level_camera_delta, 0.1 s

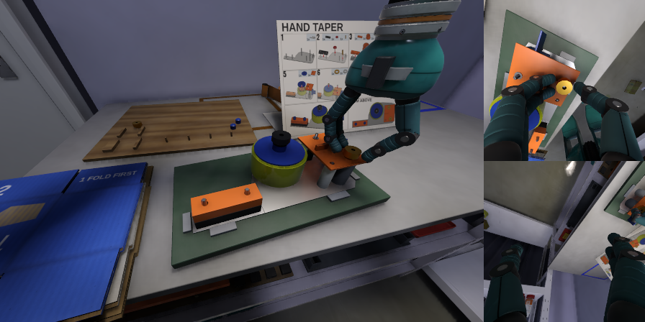R 331 -21 6, 26 94 22, -66 0 75, 126, tips 0 -75 146, 12 74 147, -12 74 147. L 189 157 222, 5 100 -4, 62 -6 -78, 29, tips 0 24 145, 12 -22 146, -12 -23 146. Base. Head 28 40. Camera 254, 0 64 77, 100 0 0

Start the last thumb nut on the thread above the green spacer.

R500500500 L500498500500500500501t500500500i500500500m500499500 B500500500 E500500
